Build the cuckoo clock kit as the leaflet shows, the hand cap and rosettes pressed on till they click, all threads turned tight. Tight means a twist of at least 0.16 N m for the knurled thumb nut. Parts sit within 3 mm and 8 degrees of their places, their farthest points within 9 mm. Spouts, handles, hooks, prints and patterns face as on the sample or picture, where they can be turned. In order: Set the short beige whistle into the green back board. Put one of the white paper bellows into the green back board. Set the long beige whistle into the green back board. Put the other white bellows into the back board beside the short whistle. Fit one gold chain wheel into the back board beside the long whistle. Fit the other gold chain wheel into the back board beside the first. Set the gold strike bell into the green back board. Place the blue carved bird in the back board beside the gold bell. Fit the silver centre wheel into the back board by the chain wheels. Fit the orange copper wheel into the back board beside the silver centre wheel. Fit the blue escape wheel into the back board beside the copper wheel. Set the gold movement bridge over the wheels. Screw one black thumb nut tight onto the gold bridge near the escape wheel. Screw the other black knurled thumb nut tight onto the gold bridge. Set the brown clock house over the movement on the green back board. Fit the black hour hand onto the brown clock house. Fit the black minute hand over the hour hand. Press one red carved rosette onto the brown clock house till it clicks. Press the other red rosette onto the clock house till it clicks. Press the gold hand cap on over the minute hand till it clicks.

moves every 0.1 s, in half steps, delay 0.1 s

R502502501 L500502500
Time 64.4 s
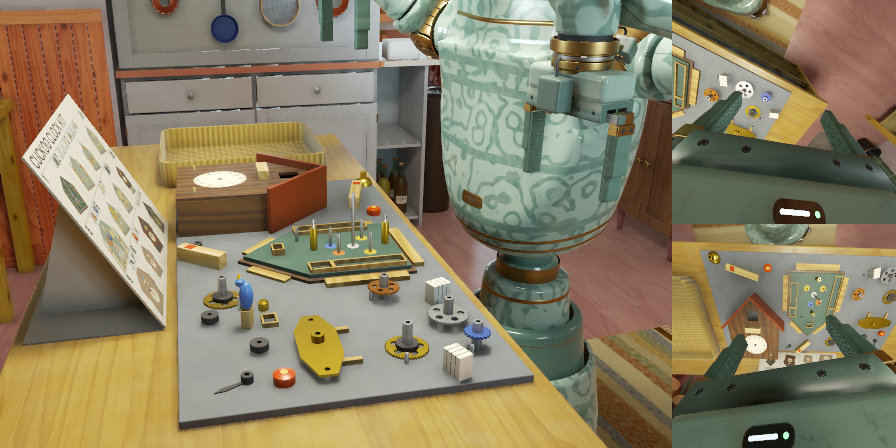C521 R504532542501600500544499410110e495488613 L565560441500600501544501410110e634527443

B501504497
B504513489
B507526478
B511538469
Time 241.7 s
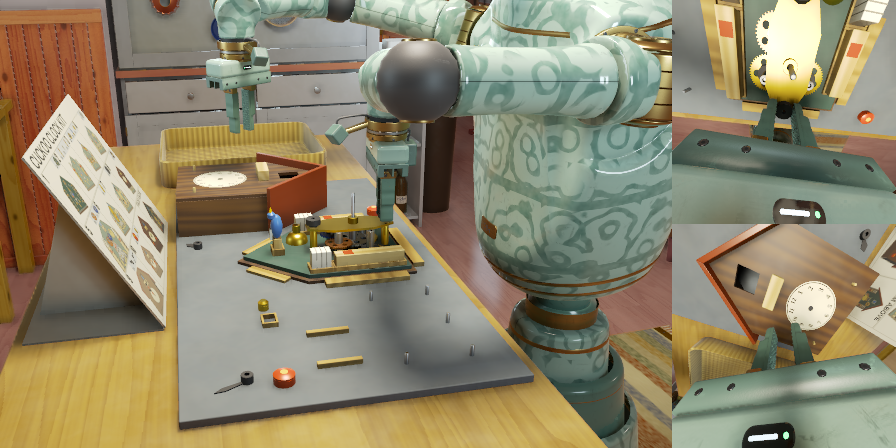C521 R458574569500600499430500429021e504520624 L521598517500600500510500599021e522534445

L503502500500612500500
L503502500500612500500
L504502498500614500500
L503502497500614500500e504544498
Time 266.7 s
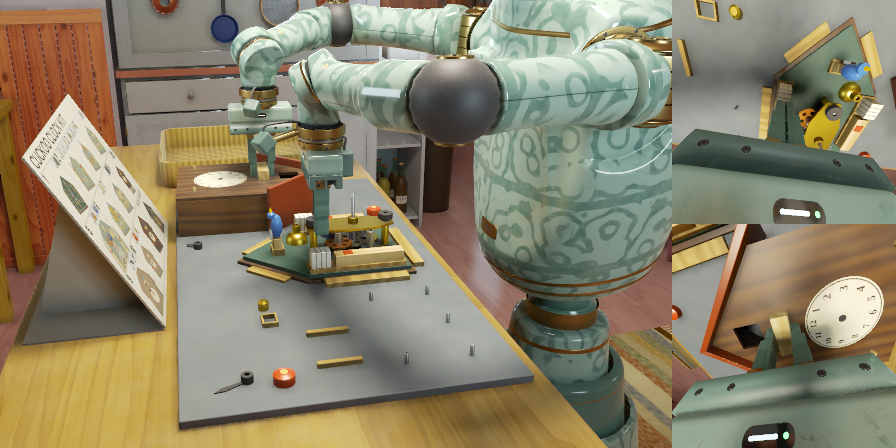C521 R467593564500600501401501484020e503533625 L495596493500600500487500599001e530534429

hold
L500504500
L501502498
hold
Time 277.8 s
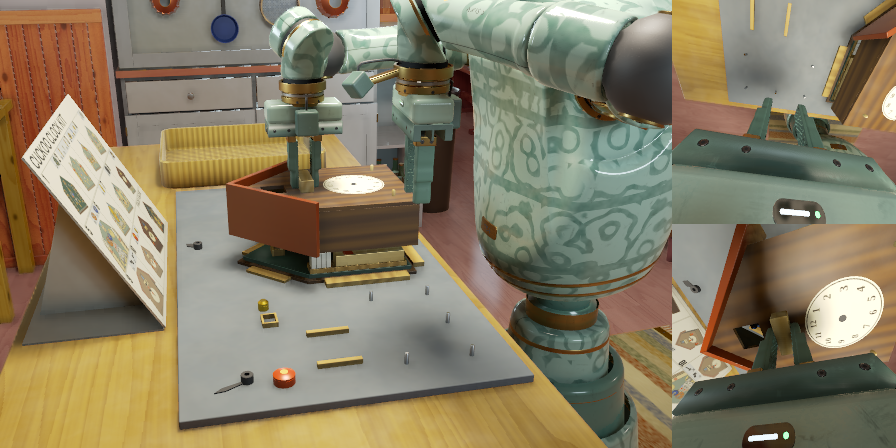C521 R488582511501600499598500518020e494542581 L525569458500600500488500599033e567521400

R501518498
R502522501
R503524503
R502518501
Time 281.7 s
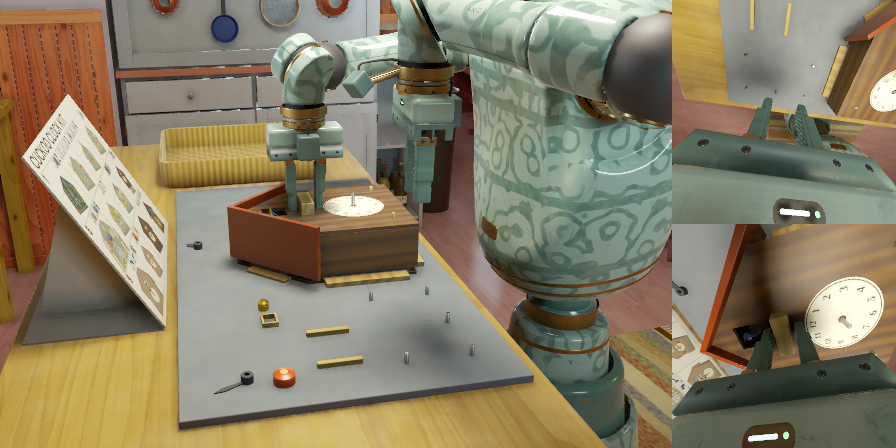C521 R488591511500600499598500520030e495548582 L525569458500600500488500599033e567521400

R500498500
R500476500
R507456501
R539454507
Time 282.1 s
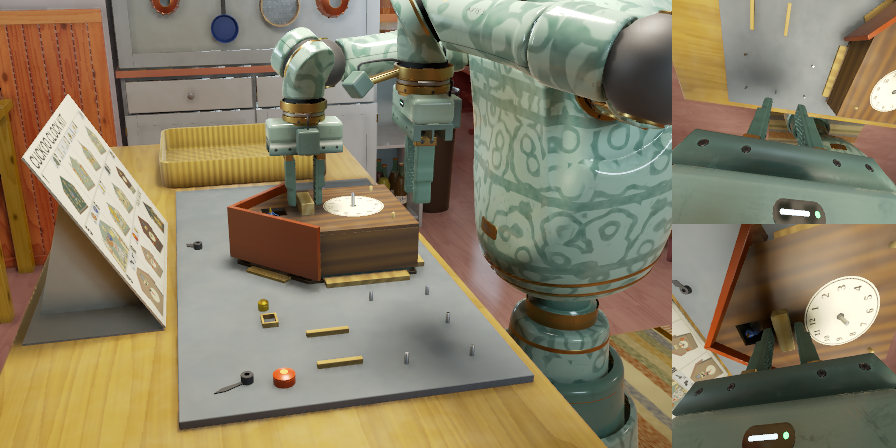C521 R488586511500600499598501520030e494545582 L525569458500600500488500599033e567521400

R569468514
R587490518
R585514517
R556540511
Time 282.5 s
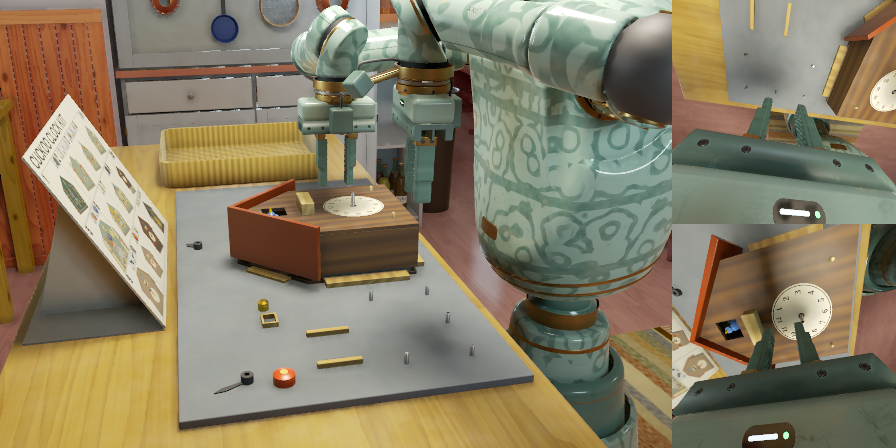C521 R502582514499600499598501520030e494544584 L525569458500600500488500599033e567521400

R523554504
R504546501
R500530500
R502520501
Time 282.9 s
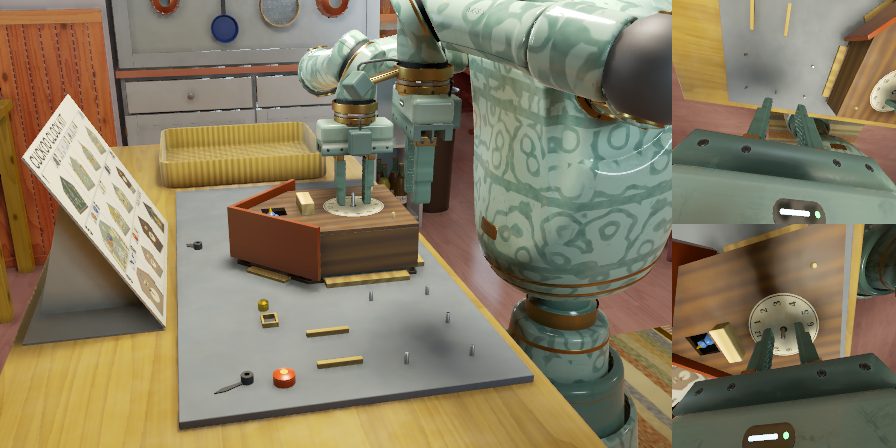C521 R507591515499600499598501520030e495551584 L525569458500600500488500599033e567521400

R502518501
R500526500
R500530500e504524501
R500534500
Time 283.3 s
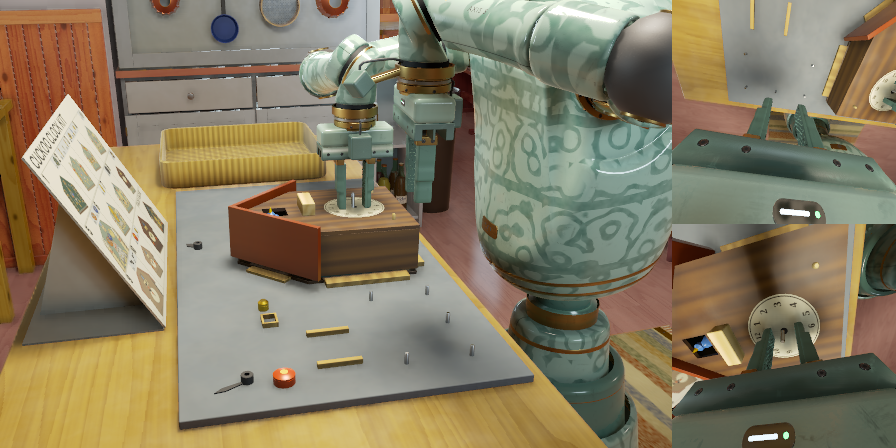C521 R507592514499600499598501520029e495552584 L526569459499600500488500599033e567521400

R500540500
R500538500
hold
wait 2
R500520500
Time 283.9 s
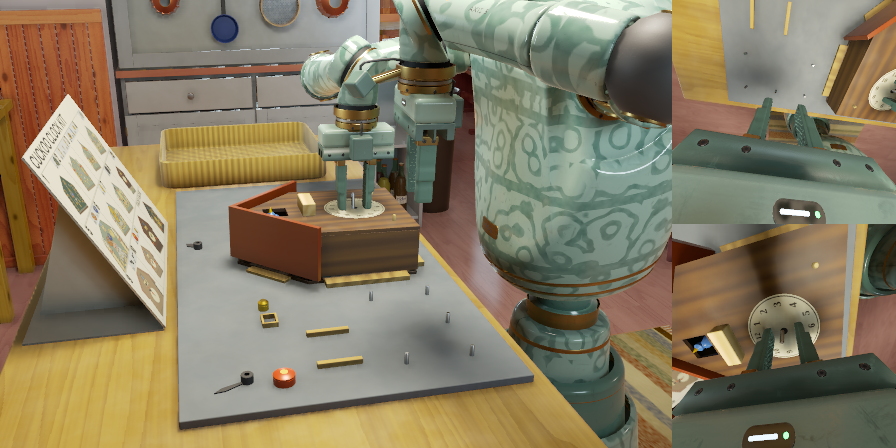C521 R507592515499600499598502520030e496553584 L526569459499600500488500599033e567521400

R500506500
R500502500
R500498500
R500478500
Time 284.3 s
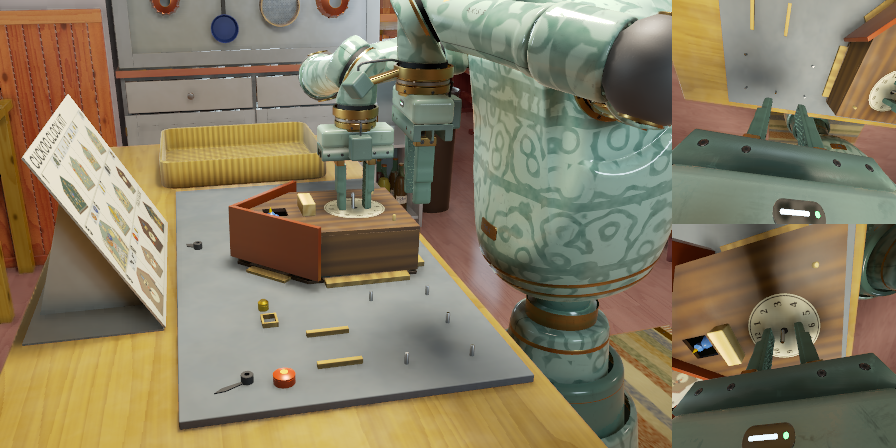C521 R507592515499600499598501520030e495553584 L525569458500600500488500599033e567521399

R497456500500500500503
R483438496
R461436493500500500505
R431460486499500502500
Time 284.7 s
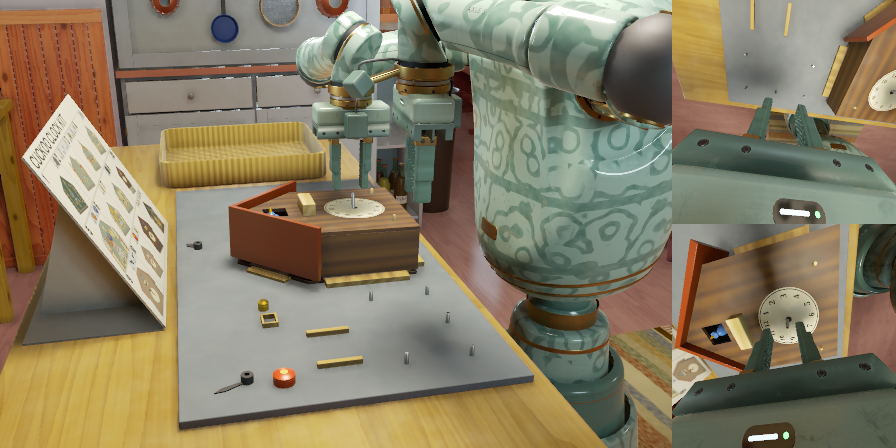C521 R503580514499600499598501520038e494544583 L525569458499600500488500599033e567521400

R412492483
R429524487499500502500
R461548493
R486554498
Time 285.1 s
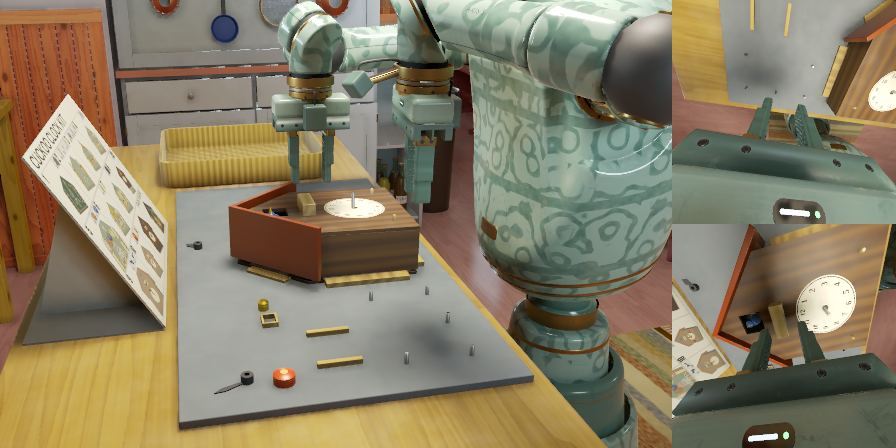C521 R489583511499600498598501520038e494543582 L525569458500600500488500599033e567521400

R497548500
R502536501
R502524501
R500512500499500502500
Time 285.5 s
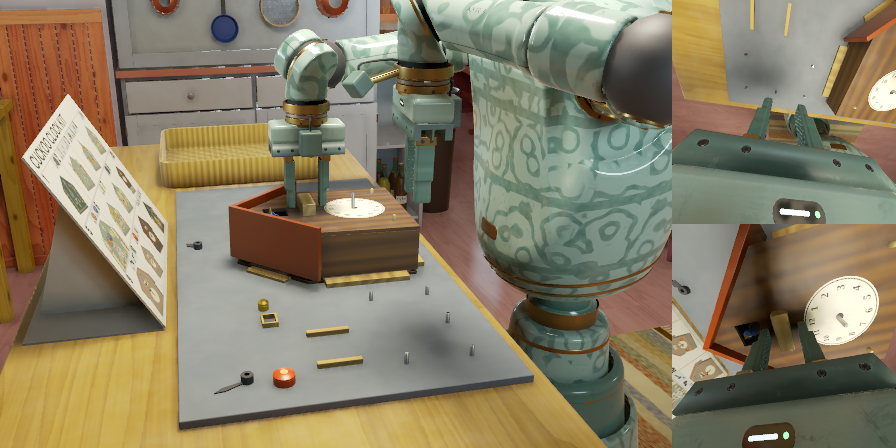C521 R488590511499600498598502520038e495548583 L525569458500600500488500599033e567521400

hold
hold
R503502500500500500462
hold
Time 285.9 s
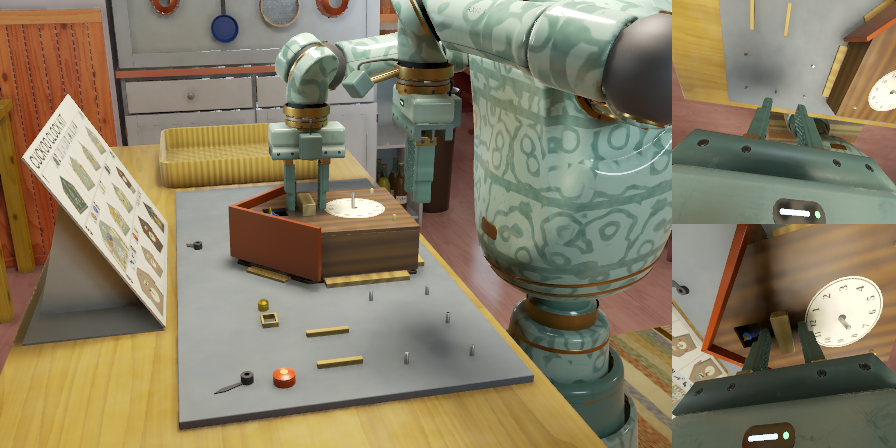C521 R488591511498600498598502520035e495548583 L525569458500600500488500599033e567521400

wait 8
R502502501
R500502500
hold
hold
hold
hold
hold
hold
hold
R498502499
hold
hold
R497504500
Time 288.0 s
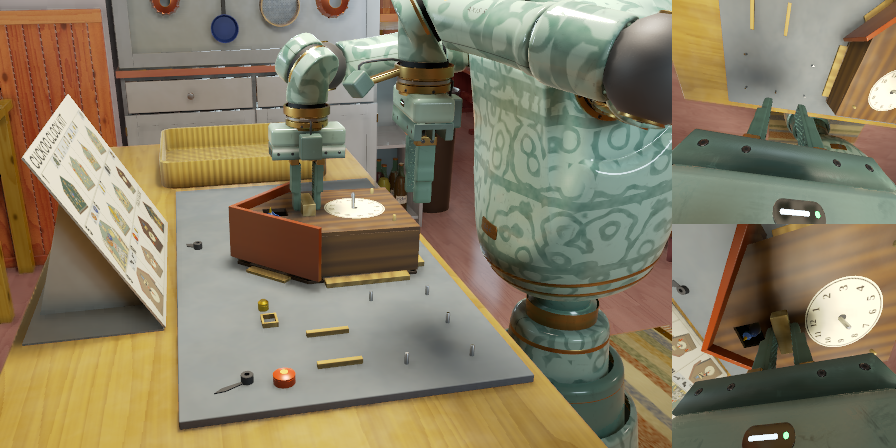C521 R488591511498600498598502520020e495548583 L525569458500600500488500599033e567521400

R496504499
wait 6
R493504499
hold
hold
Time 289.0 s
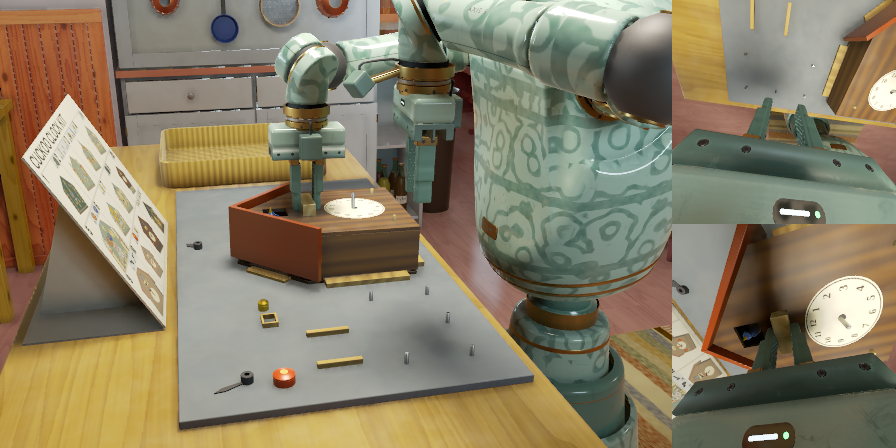C521 R488591511498600498598502520020e495548582 L526569459499600500488500599033e567521400

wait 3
R494502500499500502510
hold
hold
R500502500500500500500
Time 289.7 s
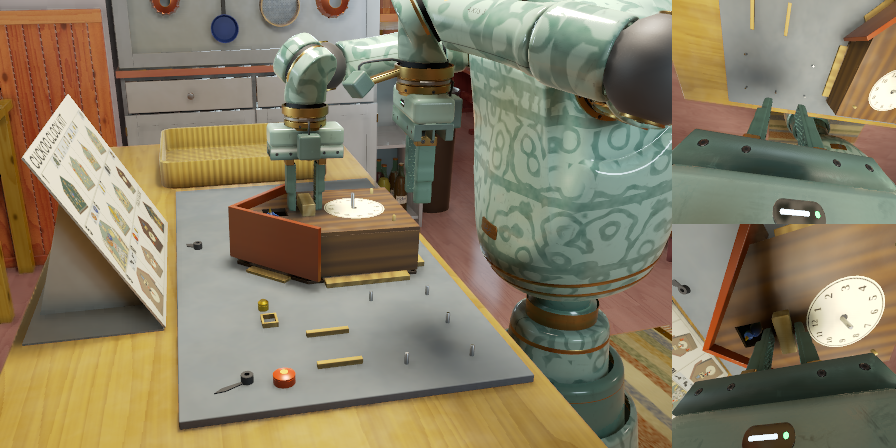C521 R487591511498600498598502520030e495548583 L525569458500600500488500599033e567521400

R503488500
R503466500
R520454504
R555460510
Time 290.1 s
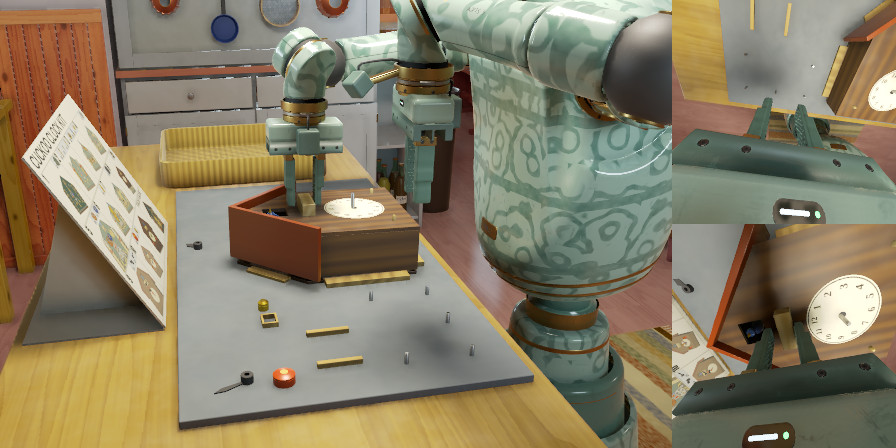C521 R487586511498600498598502520030e494545583 L525569458500600500488500599033e567521400

R581476516
R592500518
R575526514
R536550507e506544502
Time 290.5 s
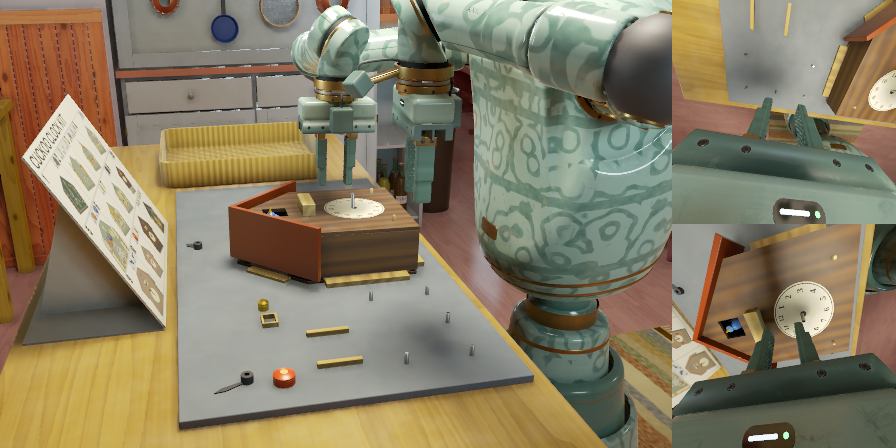C521 R504583514497600498598503520030e494546584 L525569458500600500488500599033e567521400

R512552502
R503538500
R503524500
R502520501
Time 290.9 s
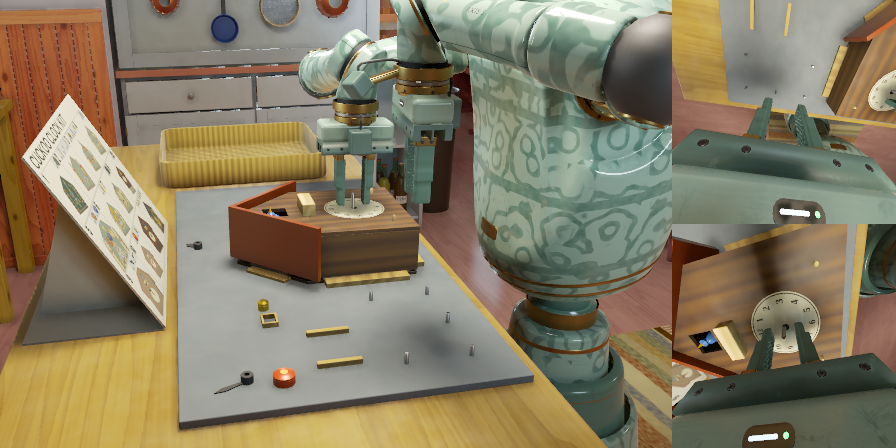C521 R506591514498600498598502520030e495552585 L525569458500600500488500599033e567521400

R500518500
R500522500
R500530500
R500536500
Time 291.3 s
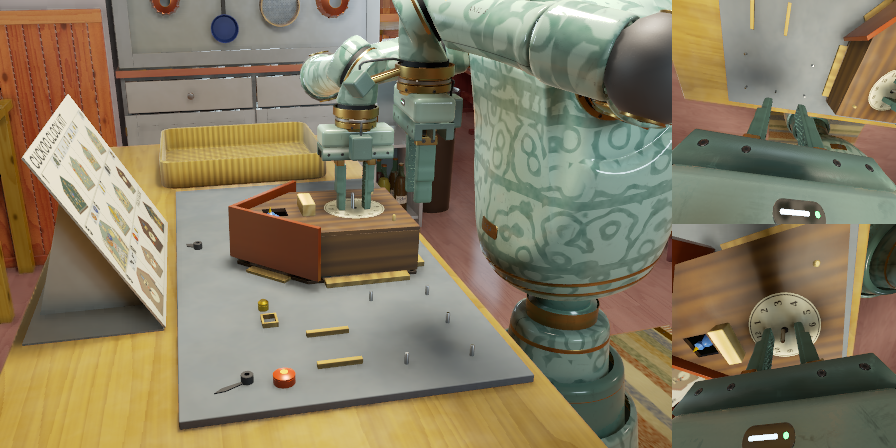C521 R507592514498600498598502520030e496553585 L526569459499600500488500599033e567521400

R499538502
R499538502
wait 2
R499530502
R499522502
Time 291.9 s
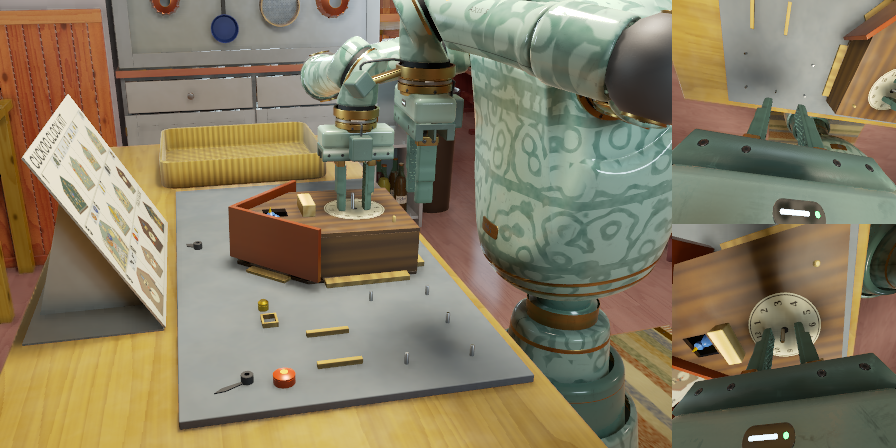C521 R507593514498600499598502520030e496553584 L526569459499600500488500599033e567521400

R499516502
R499512502
R496512502
hold
R494512500
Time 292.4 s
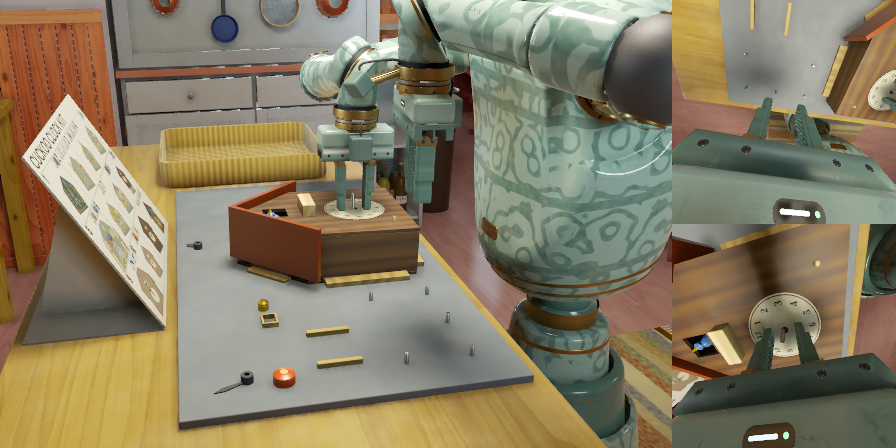C521 R507593514498600498598502520030e496553585 L526569458499600500488500599033e567521400

hold
R494512500
R494512500
hold
R494512500
hold
R494512500
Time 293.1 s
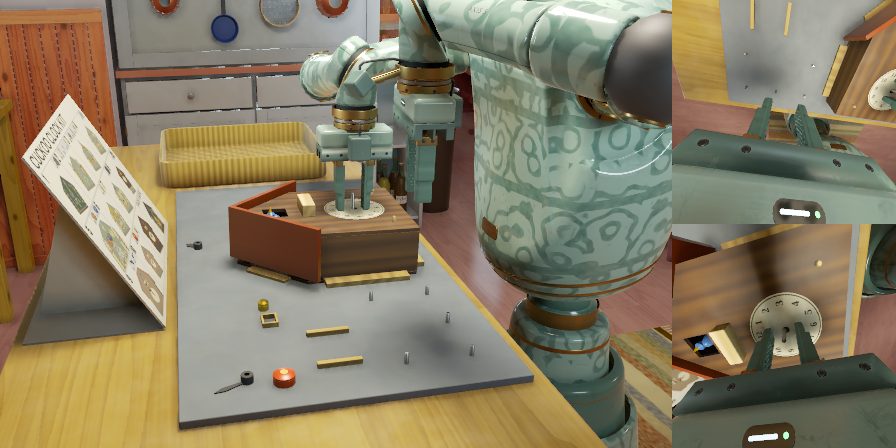C521 R506593514498600498598502520030e496553585 L526569458499600500488500599033e567521400

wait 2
R494508500
R494500500
R497480500
R497456500499500502503
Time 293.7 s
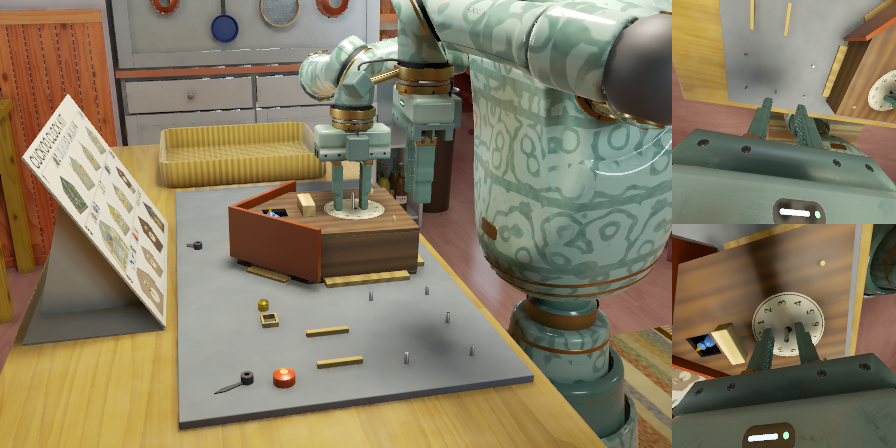C521 R505591514498600498598502520030e495552585 L525569458500600500488500599033e567521400

R484438497
R464436493500500500506
R432460487503500500500
R415494483
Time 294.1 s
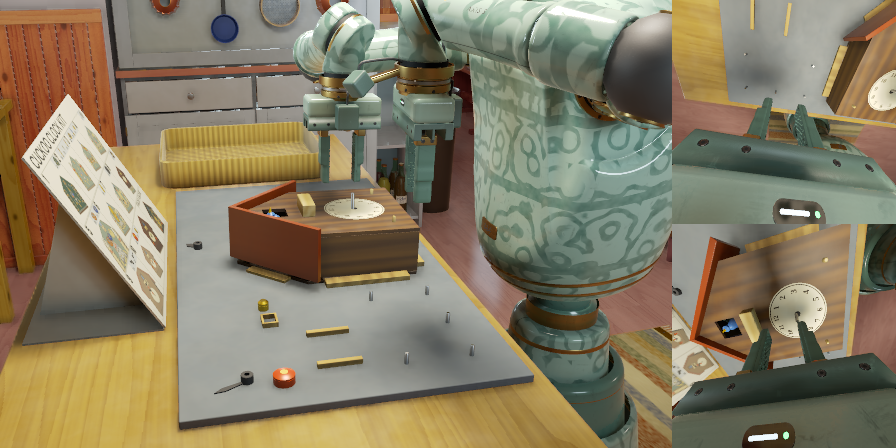C521 R497579513498600499598502520038e494542583 L525569458499600500488500599033e567521400

R432526487502500501500
R467548496
R490552499
R497546500
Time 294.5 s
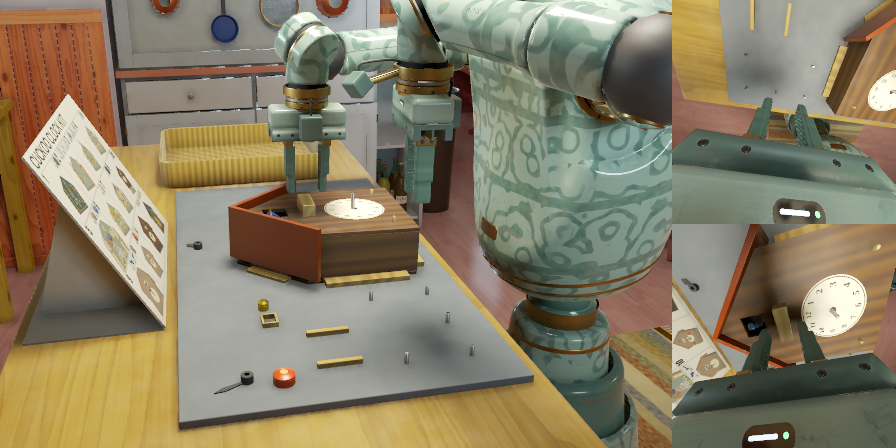C521 R488586511498600499598502520038e494545582 L525569458500600500488500599033e567521400

R500536500
R503524500
R503512500
hold
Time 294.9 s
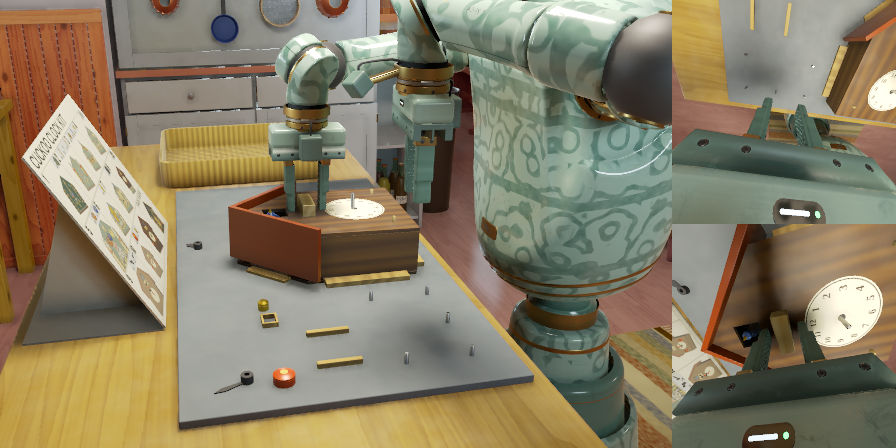C521 R488591511498600499598502520038e495548582 L525569458500600500488500599033e567521400

hold
R500502500500500500462
hold
hold
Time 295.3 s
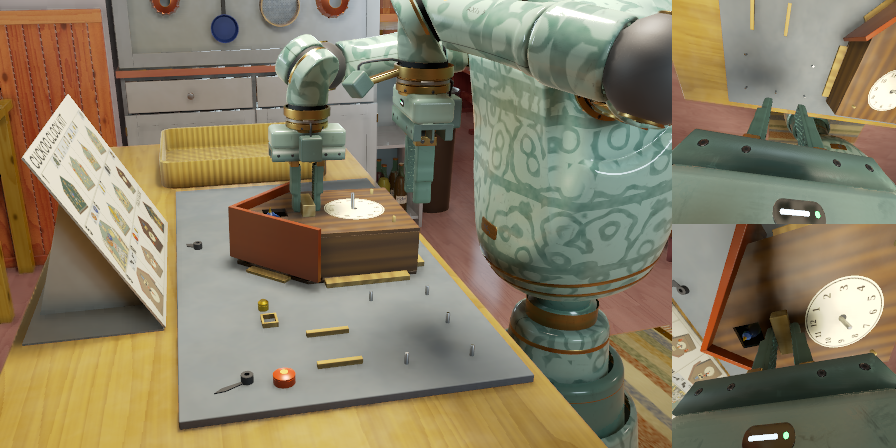C521 R488591511498600499598502520020e495548582 L525569458500600500488500599033e567521400

hold
hold
hold
hold
hold
R502500501
R502498501
R500496500
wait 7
R500492500
R499490502
hold
R500490500
hold
hold
hold
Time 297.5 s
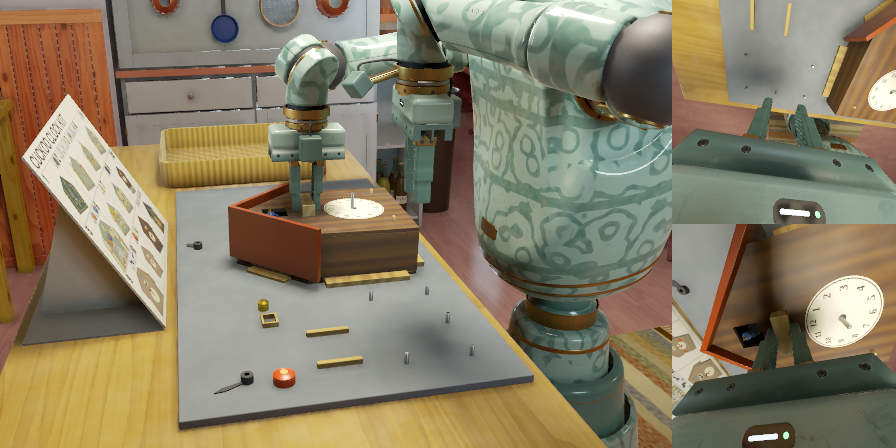C521 R488591511498600499598502520020e495548582 L525569458500600500488500599033e567521400

R498490499
hold
R496490499
R494490498
hold
R493492496
hold
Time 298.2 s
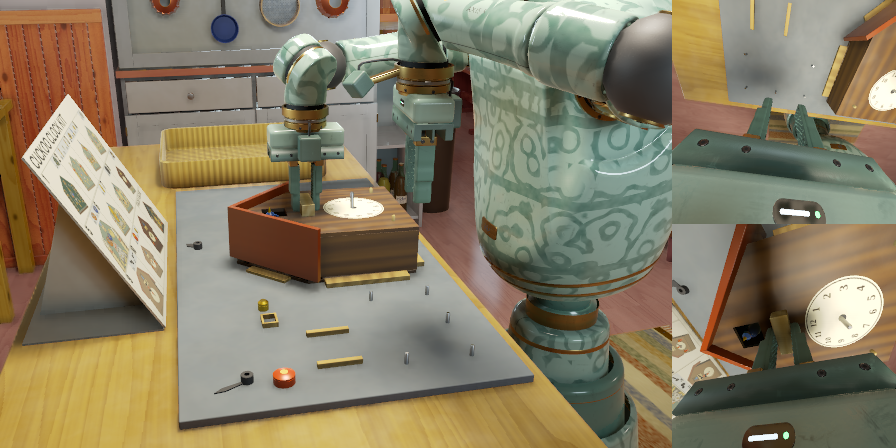C521 R488591511499600500598501520020e495548582 L525569458500600500488500599033e567521400

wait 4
R496492499
R496492499499500502500
R498492499
R498492499500502500500
R500490500
R500488500498500499500
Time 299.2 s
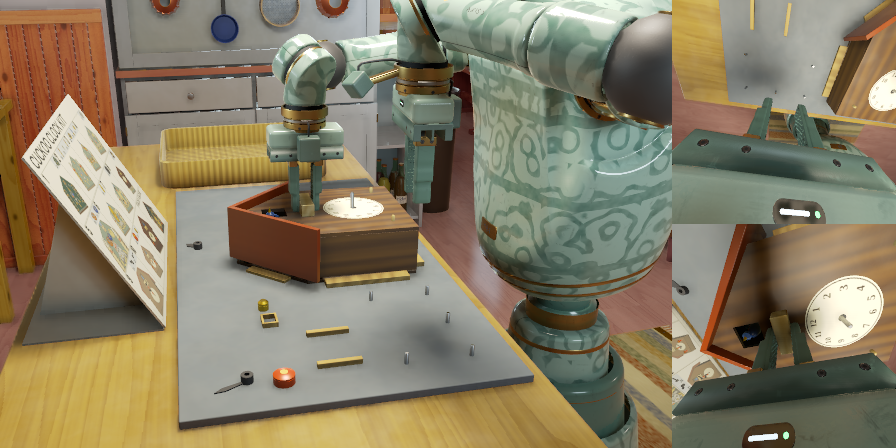C521 R488591511499600500598501519020e495548581 L525569458500600500488500599033e567521400

R500486500
hold
R500486500
hold
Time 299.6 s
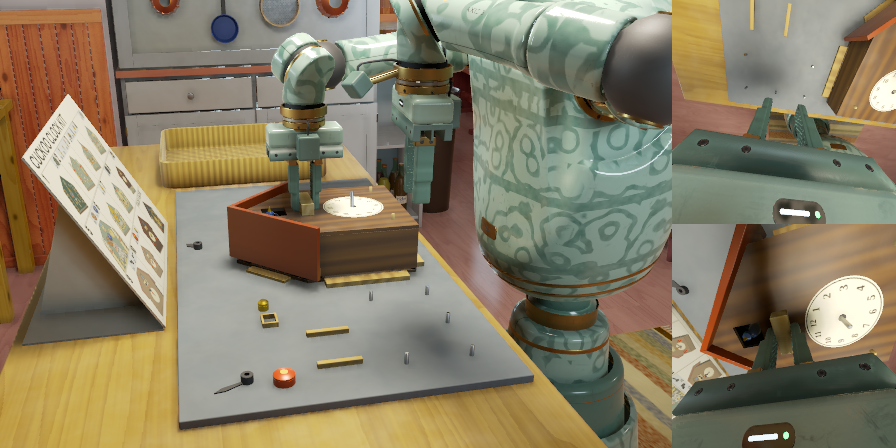C521 R487590511500600500598501520020e495548582 L525569458500600500488500599033e567521400

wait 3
R501492498
R501498498
R500502500
R500504500
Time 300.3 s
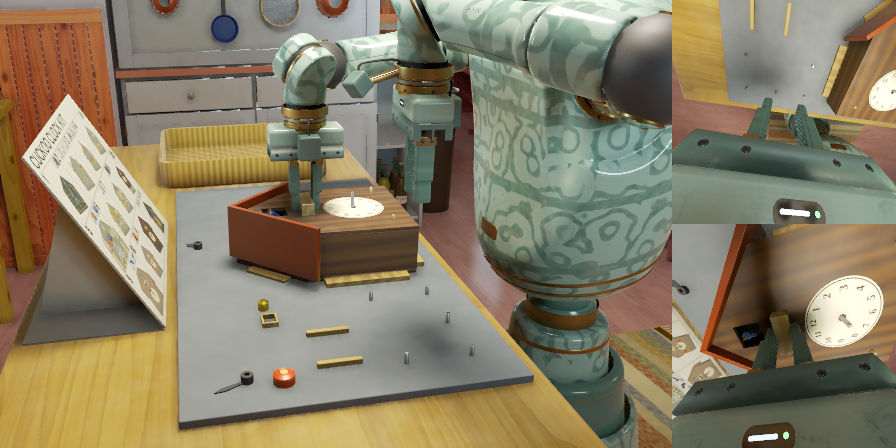C521 R488591511499600500598501520020e495548582 L525569458500600500488500599033e567521400

R500506500
R500512500
R500516500
R500522500
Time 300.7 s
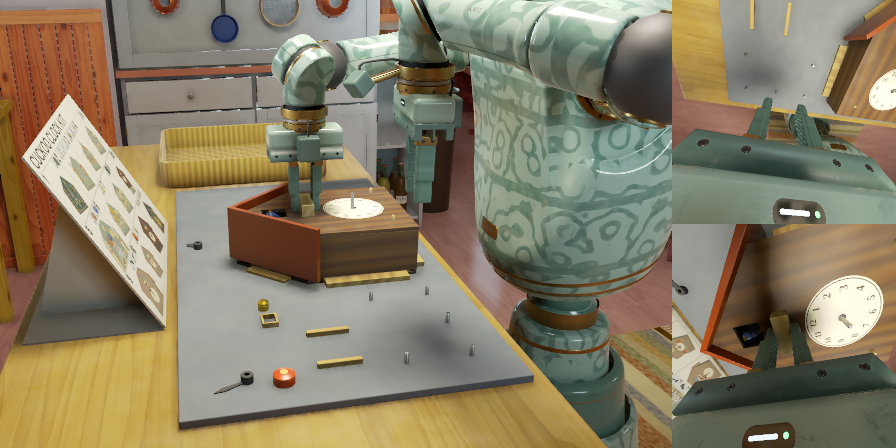C521 R488591511499600499598501520020e495548582 L526569459499600500488500599033e567521400

R500526500
R501532498
R501536498
R503538500
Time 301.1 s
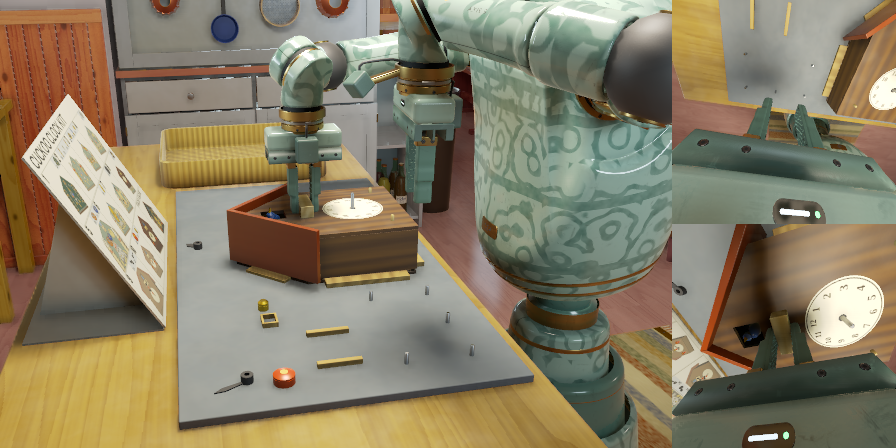C521 R487592510500600500598500520020e495548581 L526569459499600500488500599033e567521400

hold
hold
hold
R502518501
R502506501
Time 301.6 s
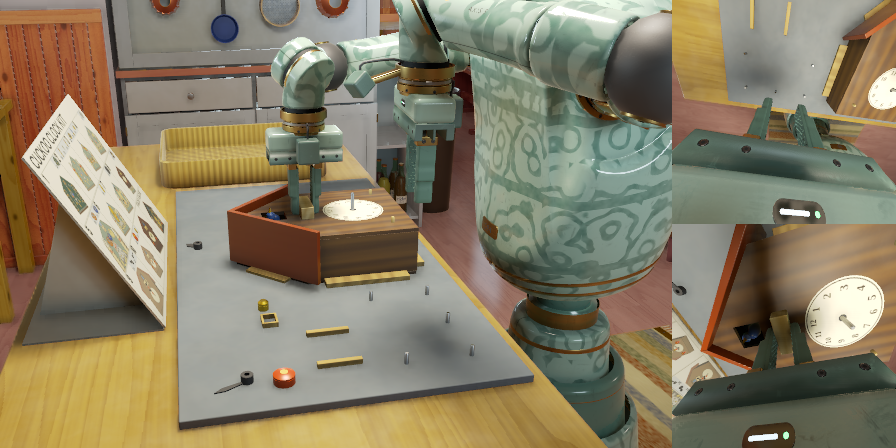C521 R487592511500600499598500520020e495549582 L526569459499600500488500599033e567521400

R503502500
R501502498500500500510
hold
hold
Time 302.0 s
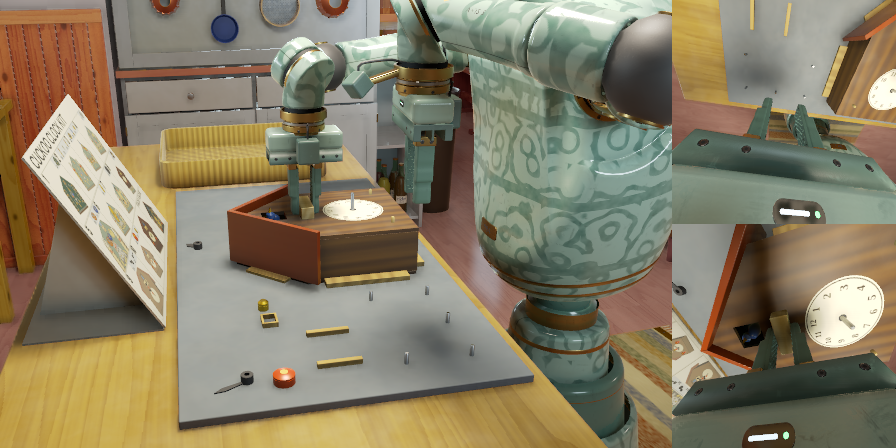C521 R487592510500600499598500520029e495549582 L525569458500600500488500599033e567521399

hold
R502498501
R502478501
R506456502
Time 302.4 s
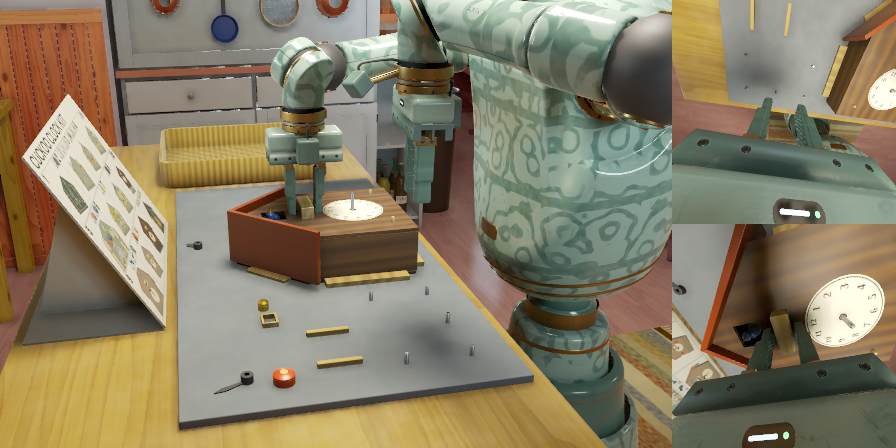C521 R487592510500600499598500520030e495548581 L525569458500600500488500599033e567521399

R533450507
R565458513
R587482518e501506508
R588508520
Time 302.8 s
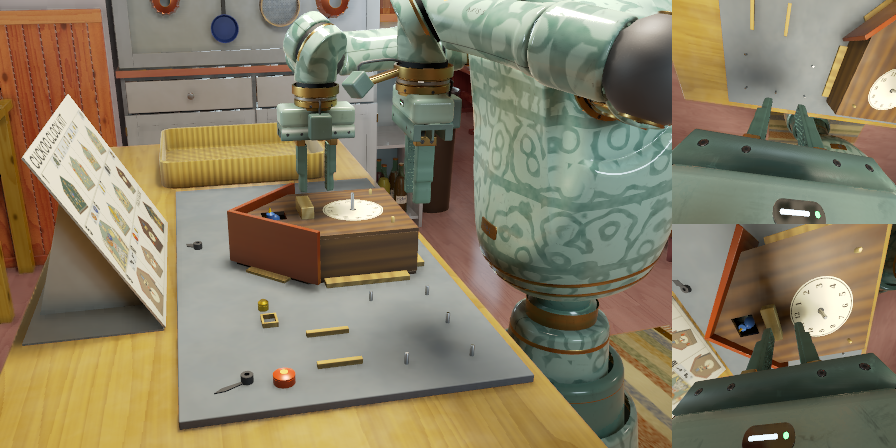C521 R496582512499600499598501520030e494544583 L525569458500600500488500599033e567521400

R558538512
R525554505
R506550502
R502532501
